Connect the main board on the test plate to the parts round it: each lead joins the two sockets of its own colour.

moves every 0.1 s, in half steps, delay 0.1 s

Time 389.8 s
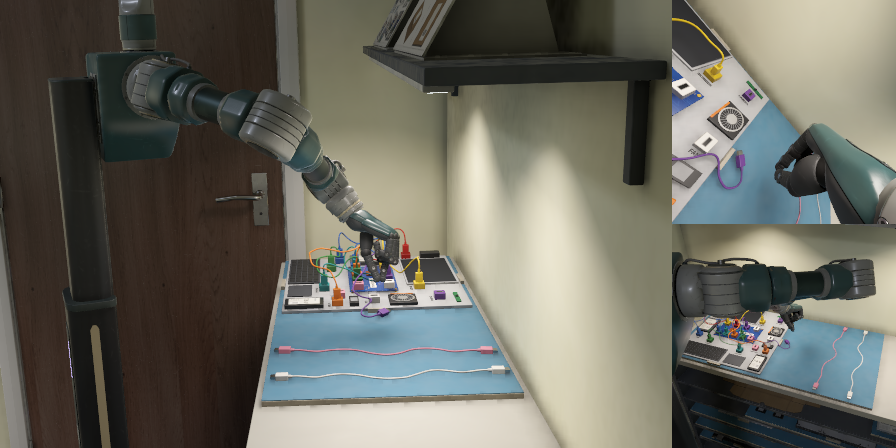C513 R517616653500597476600500501000t514539624i518550625m506544568r490541560l478540555e471532592

Rt501504499i500502500m500500501r500500501l501500501
Rm500500502r500500502l501500502
hold
hold
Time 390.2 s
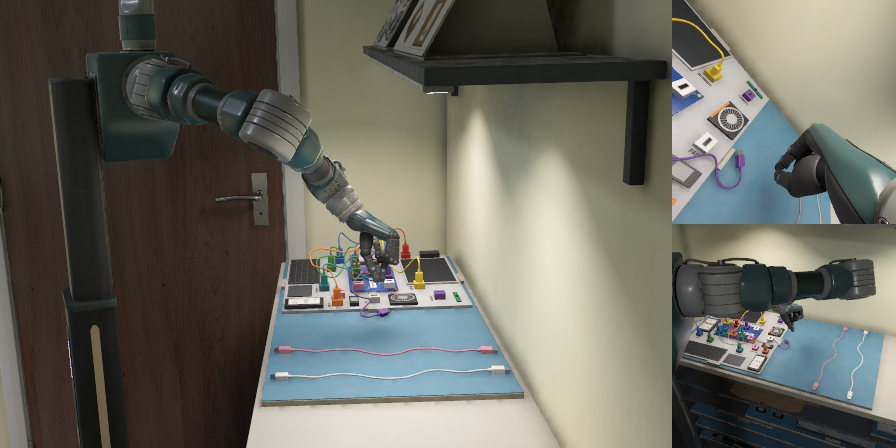C513 R517616653500597476600500501000t514539624i518549625m506544570r490541562l479539556e471532592

Rr500500501
Rt501504498m500500501
Ri500502500l500500501
hold
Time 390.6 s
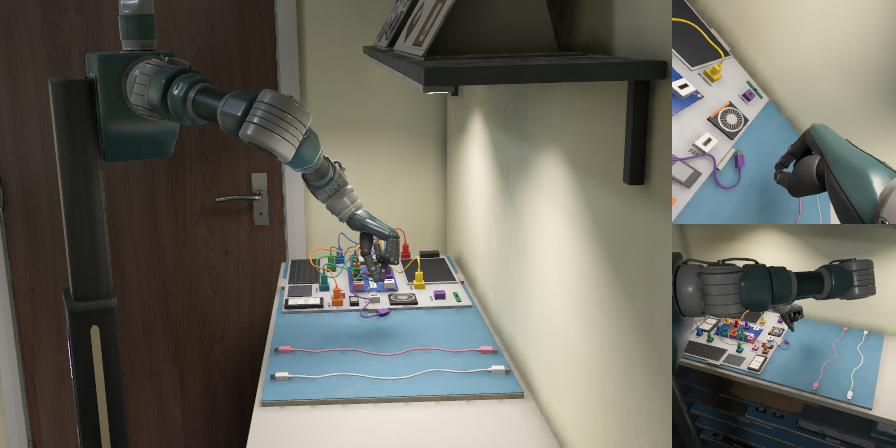C513 R517616653500597476600500501000t514539624i518549625m506544571r490541563l479540557e471532592

Rt501505498i500501499m500500499l501500500
Rr500500499l500500499
Rm500500498r500500498l500500498e492510494
Rm500500498e485520489
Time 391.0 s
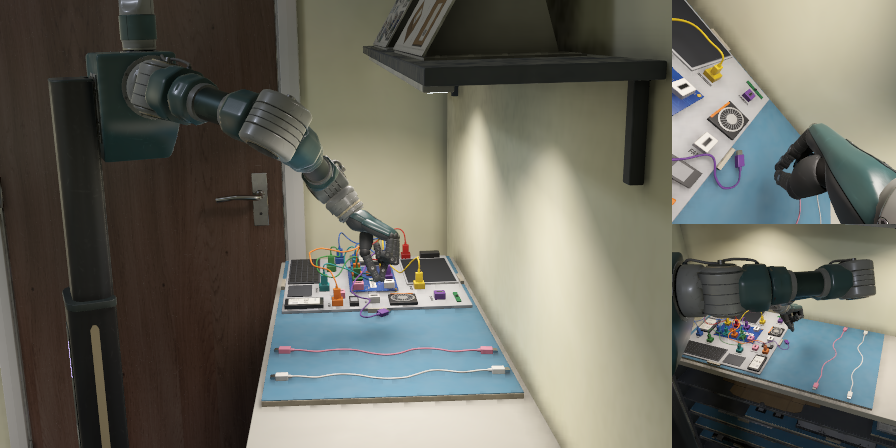C513 R517616653500597476600500501000t514538624i518549625m506544570r490541563l479539557e471532592

R496500501l500501499e482526489
Re482526489
Re483528493
Re482526492
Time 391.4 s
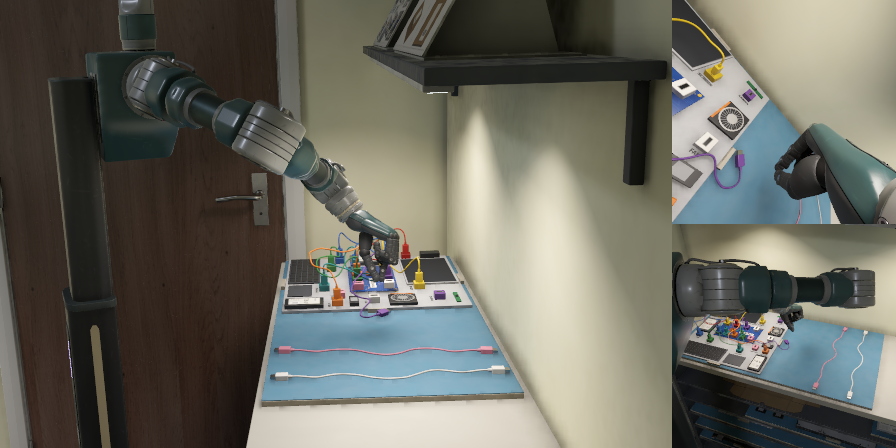C513 R517616653501597476600500501000t514538624i518549625m506544568r490541561l478540555e468537591

Ri500502500e482526492
Ri500502500e483524493
Ri500502500e482526495
Rt500505499i500502500e480528496
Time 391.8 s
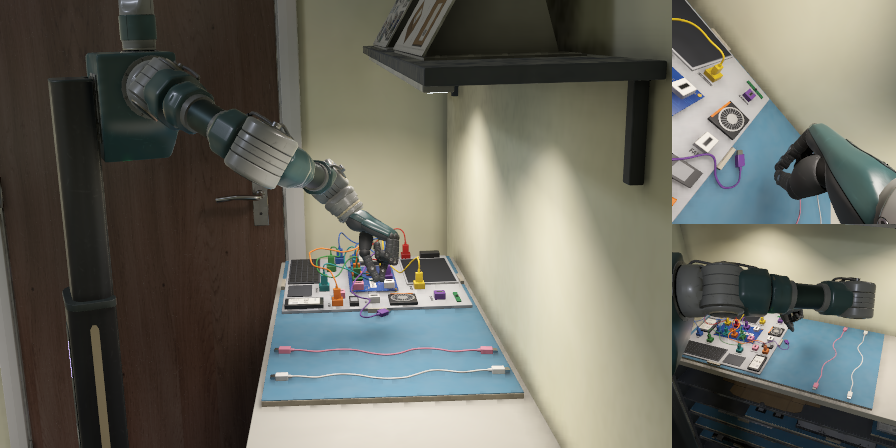C513 R517616653501597476600500501000t514538624i518549625m506544568r490541561l478540555e464543589

R496500501e480530496
R497498503500496500500t500501499i500505501m500500501e485518495
R498496510497488500500t500492500i499514502m500500503r500500502l501499502
R498496513493478498500t500485500i498521502m500500505l501498503
